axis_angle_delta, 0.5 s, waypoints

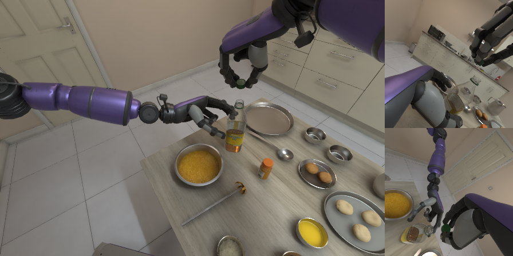R 832 -484 342, 23 -9 -97, 32 95 -1, 26, tips 26 54 217, 42 105 219, 10 107 219, -18 76 98, -39 73 89. L 808 -446 143, -26 -90 -36, -96 27 2, 110, tips 26 -14 218, 42 -150 220, 11 -151 219, -17 -71 115, -37 -68 105. Camera 260 -457 679, 67 20 -72, 22 -97 -7

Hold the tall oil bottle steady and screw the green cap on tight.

right position: -4.8 0.1 -2.2; rotation: -0.18 -0.96 0.22 3.6; gripper: 1.1; thumb: 0.2 2.4 -0.7; index: -0.2 -1.3 -0.4; middle: 0.0 -1.2 -0.5; ring: 0.0 0.1 0.0; little: 0.1 -0.1 0.0
left position: -0.4 -3.2 -1.3; rotation: -0.63 -0.27 0.73 1.5; thumb: 0.0 -0.1 0.0; index: 0.0 0.0 0.0; middle: 0.0 0.0 0.0; ring: 0.0 0.0 0.0; little: 0.0 0.0 0.0
